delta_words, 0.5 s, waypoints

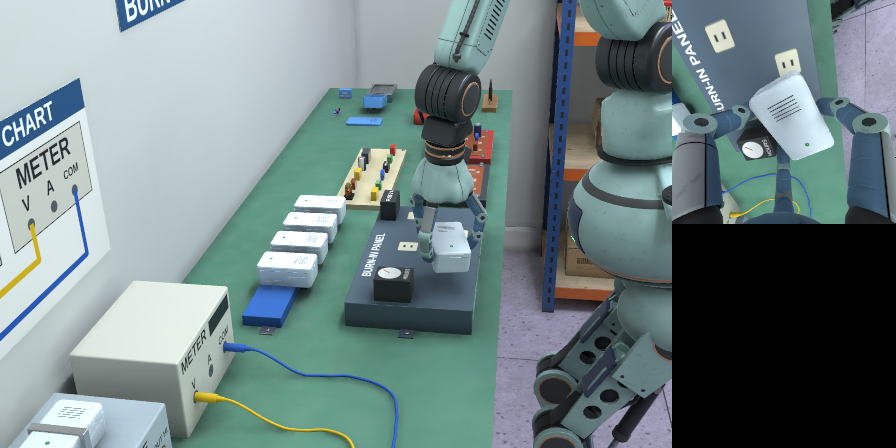R 136 587 1176, -3 99 10, 53 11 -84, 70, tips 0 -41 146, 42 24 147, -35 19 146. Base. Camera 706, -2 42 91, 100 5 0

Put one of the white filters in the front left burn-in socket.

R right 14 down 18 away 29 tipnear 7 cw 13 close 16t500507499i485491498m508496498 B500500500
